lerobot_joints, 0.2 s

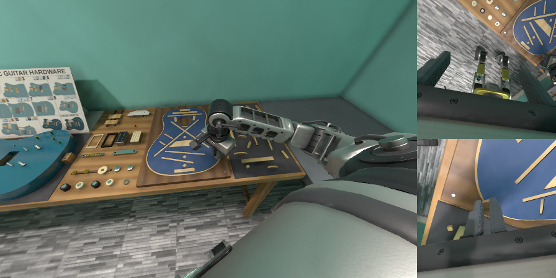R joints 33 50 -44 122 -127 104 -54, 371 -234 65, 9 -6 -99, 96 28 7, 11. L joints 148 15 -132 59 146 -105 30, 458 159 497, 0 0 -100, 0 -100 0, 110. Torso joints 421. Base. Head -31 46. Camera 109 -41 492, 59 -35 -72, -51 -86 0
{"right_j1.pos": 33.1, "right_j2.pos": 49.6, "right_j3.pos": -43.8, "right_j4.pos": 122.2, "right_j5.pos": -126.6, "right_j6.pos": 104.0, "right_j7.pos": -53.8, "right_grip.pos": 10, "left_j1.pos": 148.2, "left_j2.pos": 14.9, "left_j3.pos": -132.1, "left_j4.pos": 58.6, "left_j5.pos": 146.0, "left_j6.pos": -105.3, "left_j7.pos": 29.7, "left_grip.pos": 100, "t1.pos": 420.9, "forward.pos": 0.0, "left.pos": 0.0, "turn_left.pos": 0.0, "pan.pos": -30.9, "tilt.pos": 46.4}

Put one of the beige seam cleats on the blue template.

{"right_j1.pos": 43.1, "right_j2.pos": 42.6, "right_j3.pos": -55.7, "right_j4.pos": 117.5, "right_j5.pos": -127.6, "right_j6.pos": 103.2, "right_j7.pos": -48.8, "right_grip.pos": 0, "left_j1.pos": 148.2, "left_j2.pos": 15.0, "left_j3.pos": -132.1, "left_j4.pos": 58.7, "left_j5.pos": 146.0, "left_j6.pos": -105.2, "left_j7.pos": 29.7, "left_grip.pos": 100, "t1.pos": 421.4, "forward.pos": 0.0, "left.pos": 0.0, "turn_left.pos": 0.0, "pan.pos": -30.8, "tilt.pos": 46.3}
